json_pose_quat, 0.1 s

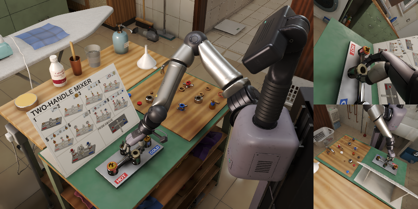R 458 -106 75, -1 0 -100, 93 37 -1, 28, tips 13 18 104, 20 58 105, 5 60 105, -8 37 47. Base. Camera 302 625 1000, 7 -74 -67, -100 -9 -1
{"arm": {"position": [0.458, -0.106, 0.075], "rotation": [0.002, -0.560, -0.828, 0.002], "gripper": 0.028, "thumb": [0.013, 0.018, 0.104], "index": [0.020, 0.058, 0.105], "middle": [0.005, 0.060, 0.105], "ring": [-0.008, 0.037, 0.047]}, "base": [0.000, 0.000, 0.000]}

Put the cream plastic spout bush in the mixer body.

{"arm": {"position": [0.458, -0.106, 0.068], "gripper": 0.014, "thumb": [0.013, 0.035, 0.100], "index": [0.019, 0.049, 0.103], "middle": [0.005, 0.052, 0.102]}}
